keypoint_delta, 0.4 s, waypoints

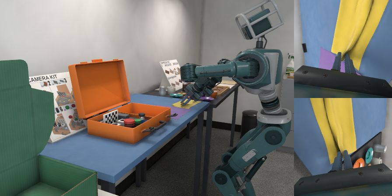R 363 389 1811, -55 77 33, -67 -64 38, 8. L 246 386 1648, -55 77 32, 66 64 -39, 12. Base. Camera 417, 0 21 98, 100 -1 0

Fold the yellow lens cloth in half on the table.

R508499495509510495489490507 L509499495506506497493495504 B500500500
